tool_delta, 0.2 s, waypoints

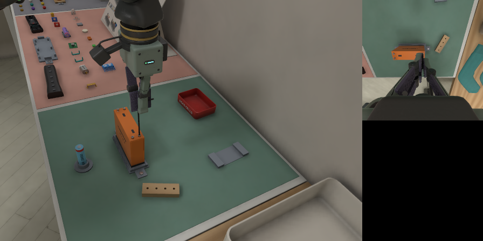R -51 359 447, 1 100 0, 46 -1 -89, 2. Base. Camera 551, 6 66 75, 100 -9 0

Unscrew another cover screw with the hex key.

R500500502500500500498 B500500500
